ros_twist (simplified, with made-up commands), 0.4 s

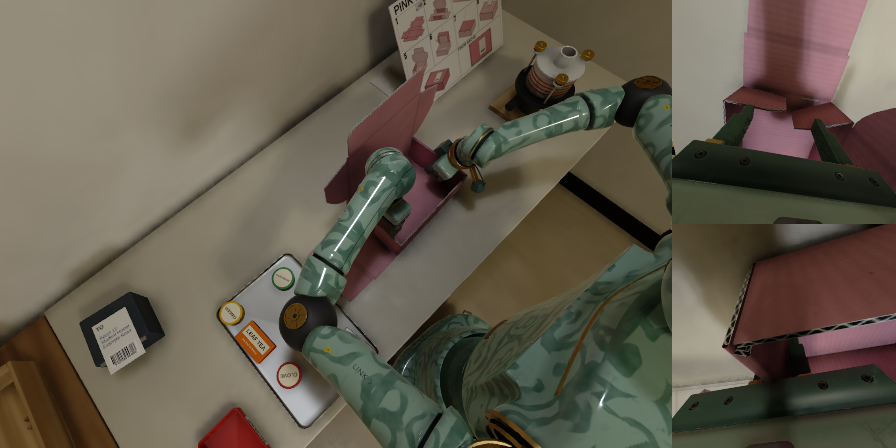R 533 -207 24, 42 1 -91, -12 99 -4, 16. L 489 27 87, 0 0 -100, 100 10 0, 81. Base. Camera 286 287 827, 32 -22 -92, -62 -79 -3

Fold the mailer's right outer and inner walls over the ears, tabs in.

right_twist: {linear: {x: -0.001, y: 0.001, z: 0.001}, angular: {x: -0.02, y: 0.00, z: 0.00}}
right_gripper: {position: 0.009}
left_twist: {linear: {x: 0.000, y: 0.000, z: 0.000}, angular: {x: 0.00, y: 0.00, z: 0.00}}
left_gripper: {position: 0.082}
cmd_vel: {linear: {x: 0.000, y: 0.000}, angular: {z: 0.000}}
